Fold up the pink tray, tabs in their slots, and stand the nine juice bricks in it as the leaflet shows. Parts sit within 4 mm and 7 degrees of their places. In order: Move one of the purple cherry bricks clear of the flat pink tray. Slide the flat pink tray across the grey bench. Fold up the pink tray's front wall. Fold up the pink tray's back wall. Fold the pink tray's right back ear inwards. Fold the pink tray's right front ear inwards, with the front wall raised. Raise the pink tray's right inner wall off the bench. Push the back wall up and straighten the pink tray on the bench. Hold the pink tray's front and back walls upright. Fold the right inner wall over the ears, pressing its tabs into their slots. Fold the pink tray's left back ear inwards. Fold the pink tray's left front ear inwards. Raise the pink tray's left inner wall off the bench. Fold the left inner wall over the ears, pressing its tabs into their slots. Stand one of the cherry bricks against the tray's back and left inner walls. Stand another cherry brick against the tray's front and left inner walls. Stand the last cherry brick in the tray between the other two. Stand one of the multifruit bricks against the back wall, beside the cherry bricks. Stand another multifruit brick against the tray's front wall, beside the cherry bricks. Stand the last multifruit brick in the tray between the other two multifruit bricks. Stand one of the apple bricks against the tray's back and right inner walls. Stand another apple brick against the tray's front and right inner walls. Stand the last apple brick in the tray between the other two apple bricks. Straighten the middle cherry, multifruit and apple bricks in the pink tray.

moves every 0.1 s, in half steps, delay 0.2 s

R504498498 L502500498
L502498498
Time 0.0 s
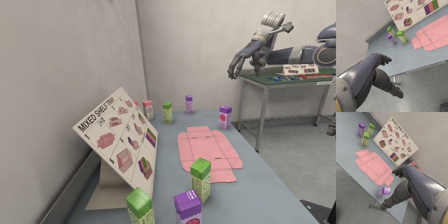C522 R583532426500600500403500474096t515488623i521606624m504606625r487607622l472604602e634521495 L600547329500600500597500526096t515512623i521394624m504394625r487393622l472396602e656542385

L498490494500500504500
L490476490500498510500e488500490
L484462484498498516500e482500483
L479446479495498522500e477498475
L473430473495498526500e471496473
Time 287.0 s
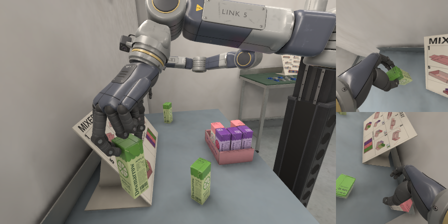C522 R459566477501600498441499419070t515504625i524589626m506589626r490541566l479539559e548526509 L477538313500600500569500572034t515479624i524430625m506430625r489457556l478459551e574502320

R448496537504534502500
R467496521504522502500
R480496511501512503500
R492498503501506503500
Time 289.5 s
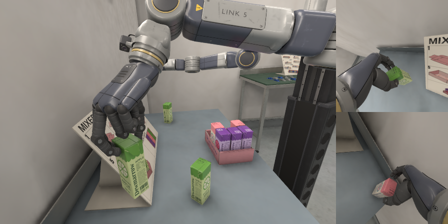C522 R439574492500600500415500447070t515504625i524589626m506589626r490541566l479539559e536524496 L477538313500600500569500572034t514479624i524430625m506430625r489457556l478459551e574502320

Rt500511500i500489500m500488500
Rt500511500i500489500m500488500
Rt500510500i500488500m500487500
Rt500509500i500487500m500487500
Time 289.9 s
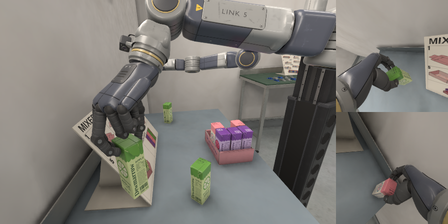C522 R439574492500600500415500447054t515511625i524580626m506580626r490541566l479539559e536524496 L477538313500600500569500572034t514479624i524430625m506430625r489457556l478459551e574502320

Rt500499500i500497500m500498499 Lt501489498m500506498
Rt501505499i499500499m500499498l500500499
Rt501511498i499500498m500498497r500500497l501500497
Rt501513498i499497499
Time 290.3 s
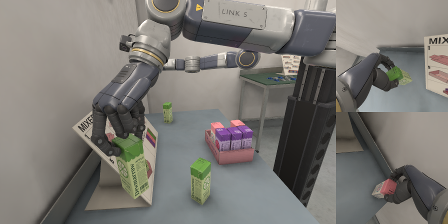C522 R439574492500600500415500447044t515513625i524572626m506572627r490541566l479539559e536524496 L477538313500600500569500572034t514479624i524430625m506430625r489457556l478459551e574502320

Rt500510499m500496499r500500497l501501497
Rt500511499i500493500m500492499r500500497l501500498
Ri500492499l500500498
Ri500493499r500500497l500500498
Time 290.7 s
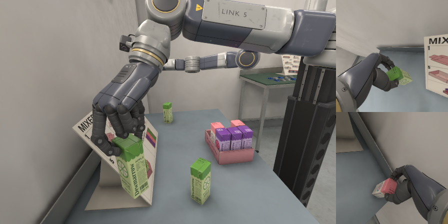C522 R439574492500600500415500447043t515516624i523575625m506574625r490541563l479539556e536524496 L477538313500600500569500572034t515479624i524430625m506430625r489457556l478459551e574502320

L504498500
Rt500513498i499495499m500494498r500501497l500501498
hold
hold
Rt501512498r499501498l500501499
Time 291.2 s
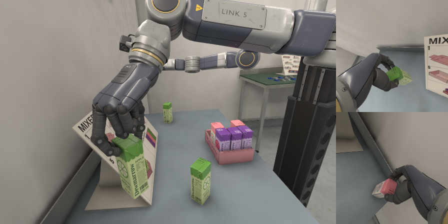C522 R439574492500600500415500447043t515515625i524573625m506573626r490541559l479540553e536524496 L477538313500600500569500572034t515479624i524430625m506430625r489457556l478459551e574502320

hold
hold
R506482496
R507456494
R517442481499496502500
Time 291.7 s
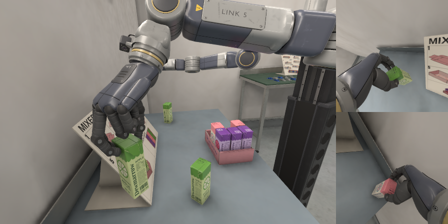C522 R439574492500600500415500447043t515515624i524573625m506573625r490542556l478541551e536524496 L477538313500600500569500572034t515479624i524430625m506430625r489457556l478459551e574502320

R535448458499490502500e523484533
R556456434500484500500
R570458414500480500500
R576454402500478500500e533494531
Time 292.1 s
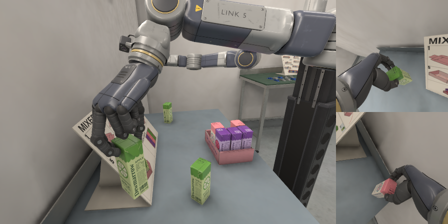C522 R443563485500600500418500442043t515515624i524573625m506573625r490542556l478541551e539521502 L477538313500600500569500572034t515479624i524430625m506430625r489457556l478459551e574502320

R578454396500476500500e521484522
R578452396498476499500e512482512 Le494500508
R580452397499476497500e505484504
R581450395498476499500e496482498
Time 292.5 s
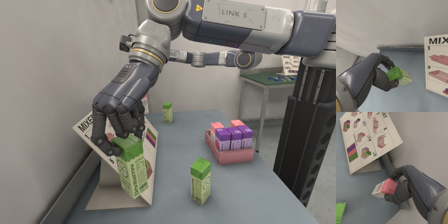C522 R458555467499600501428500431043t515515624i524573625m506573625r490542556l478541551e548518510 L477538313500600500569500572034t515479624i524430625m506430625r489457556l478459551e574502321

R580454397498476499500e492480492
R577454400500476500500e483478484
R572458406500478500500e480480481 Lt502489498i499505500
R559462421498482499500e482478482
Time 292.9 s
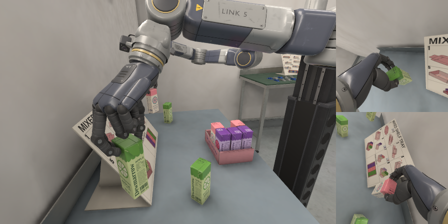C522 R477544441500600500443500418043t515515624i524573625m506573625r490542556l478541551e549514511 L477538313500600500569500572034t515479624i524430625m506430625r489457556l478459551e574502320

R547472439498486499500e484480482
R531480461500490500500e486490486
Re492498492
R505496498
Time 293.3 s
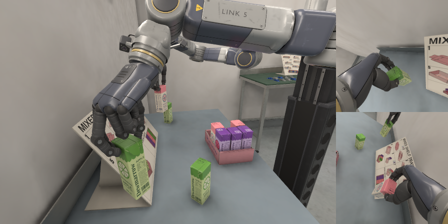C522 R488538426500600500454500411043t515515624i524573625m506573625r490542556l478541551e546509508 L477538313500600500569500572034t516479624i523430626m506430625r489457556l478459551e574502320

hold
hold
hold
B499500500
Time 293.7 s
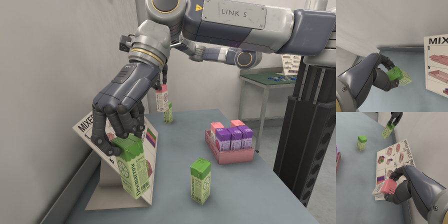C522 R489537425500600500455500411043t515515624i524573625m506573625r490542556l478541551e545509507 L477538313500600500569500572034t516479624i523430626m506430625r489457556l478459551e574502320

Rt499513498i500495499r500501499l500501499 Lt500489498 B491497500
B477493500
B463489500
B454486500
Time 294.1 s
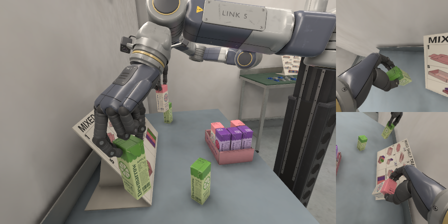C522 R489538425500600500455500411043t515515624i524573625m506573625r490542556l478541551e546509508 L478539313500600500570500572034t516479624i523430626m506430625r489457556l478459551e575502321

Rt501512499 B451484500
B454485501
B464489501
B479494500
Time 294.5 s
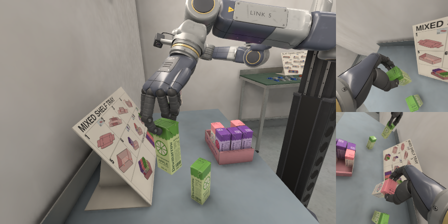C522 R509536441499600500455500411043t514515624i524573625m507573625r490543556l478542551e562509521 L497536329500600500569501572034t516479624i523430626m506430625r489457556l478459551e590501333

hold
hold
Rt502513498m499494499 Lt499489498m501506498
hold
